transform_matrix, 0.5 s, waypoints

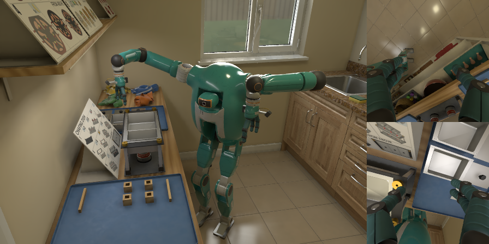R 395 -448 216, 1 1 -100, -45 -89 -1, 92, tips 0 -55 146, 12 54 146, -12 54 147. L 359 342 204, 1 0 -100, 100 1 1, 100, tips 0 59 145, 12 -58 147, -12 -58 147. Base. Camera 1388 708 775, -73 -52 -43, -58 82 -1
right matrix: 0.893 -0.449 0.010 0.395 -0.449 -0.893 0.011 -0.448 0.004 -0.015 -1.000 0.216; gripper: 0.092; thumb: 0.000 -0.055 0.146; index: 0.012 0.054 0.146; middle: -0.012 0.054 0.147
left matrix: -0.012 1.000 0.007 0.359 1.000 0.012 0.005 0.342 0.005 0.007 -1.000 0.204; gripper: 0.100; thumb: 0.000 0.059 0.145; index: 0.012 -0.058 0.147; middle: -0.012 -0.058 0.147
base: 0.000 0.000 0.000

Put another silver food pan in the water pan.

right matrix: 0.701 -0.713 0.004 0.379 -0.713 -0.701 0.006 -0.521 -0.002 -0.007 -1.000 0.141; thumb: 0.000 -0.055 0.145; middle: -0.012 0.054 0.146
left matrix: -0.012 1.000 0.007 0.359 1.000 0.012 0.006 0.341 0.005 0.007 -1.000 0.204; index: 0.012 -0.058 0.146; middle: -0.012 -0.058 0.146
base: 0.000 0.000 0.001
